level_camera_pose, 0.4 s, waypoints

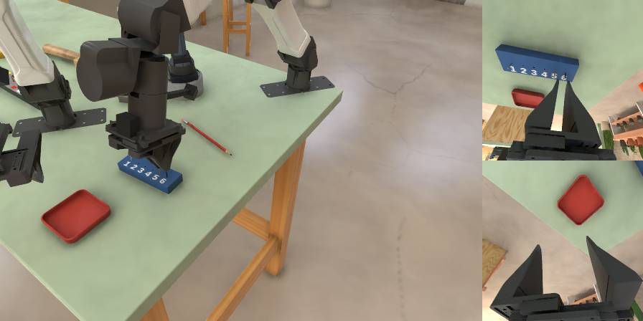R -314 323 317, 4 100 -6, 94 -1 33, 75. L -136 402 441, -14 96 -24, 85 0 -52, 13. Camera 451, 1 67 75, 100 -1 0
R421581329504600494594499533075 L466601360486596476585500448013

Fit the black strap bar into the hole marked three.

L467602360485596475584499446013
